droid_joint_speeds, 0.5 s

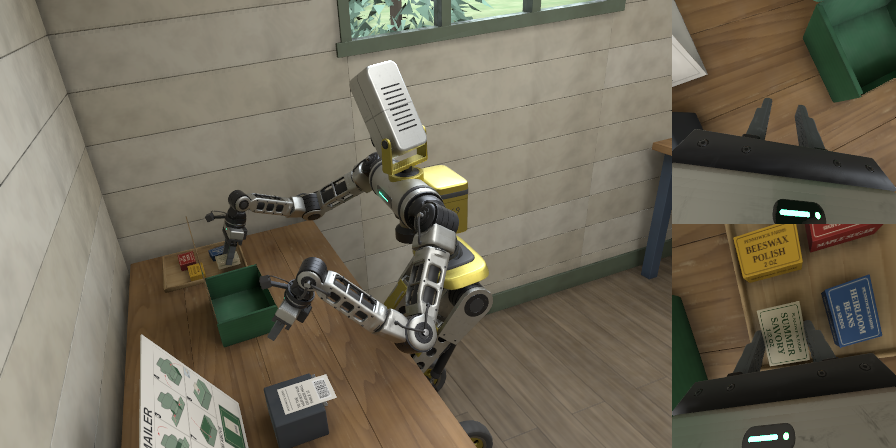R joints 52 29 -29 80 39 -95 14, 601 -263 42, 38 4 -92, 10 -99 0, 53. L joints 36 40 -9 108 58 -98 -5, 510 274 104, 48 -29 -83, -52 -85 0, 34. Torso joints 296. Base. Camera 556 1304 892, -19 -87 -45, -96 27 -10

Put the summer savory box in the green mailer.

[0.12, 0.00, 0.03, 0.05, 0.04, -0.16, 0.02, 0.60, 0.00, 0.00, 0.00, 0.00, 0.00, 0.00, 0.00, 0.69, 0.000, 0.000, 0.000, 0.000]
